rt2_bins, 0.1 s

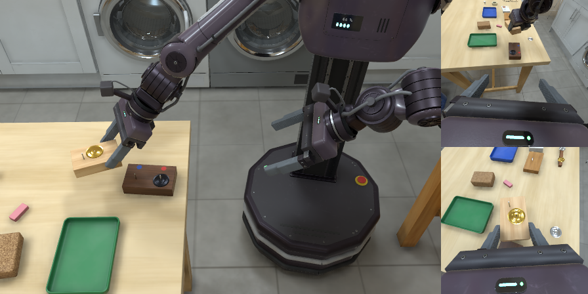R 467 -512 105, 33 -57 -75, -87 -50 0, 59. L 458 -155 182, 0 -80 -60, -100 0 0, 110. Camera 1031 -148 812, -65 -13 -75, -19 98 -1

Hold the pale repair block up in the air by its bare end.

0 126 132 129 128 128 142 149 128 128 128 128 128 128 0
